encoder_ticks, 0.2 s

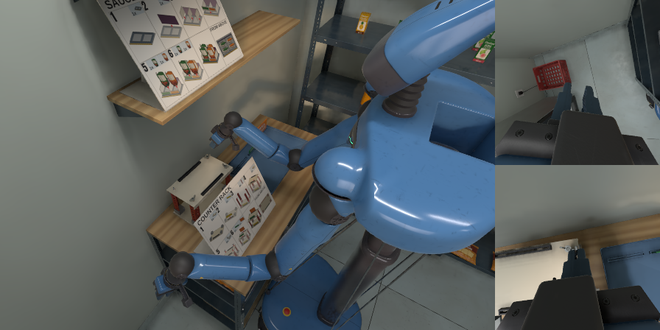R joints -18 34 92 -10 -96 16, 682 -60 1094, 52 -1 -86, -2 -100 0, 3. L joints 40 11 103 0 -89 -69, 467 542 960, 33 27 -90, -41 -82 -40, 21. Torso joints 750. Base. Camera 53 691 1984, 35 -59 -73, -85 -53 2
1843,2430,3093,1934,961,2228,3,2505,2174,3222,2049,1035,1267,21,750,0,0,2048

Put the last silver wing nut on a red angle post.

1793,2478,3027,1949,983,2207,0,2506,2174,3222,2050,1035,1267,21,750,0,0,2048
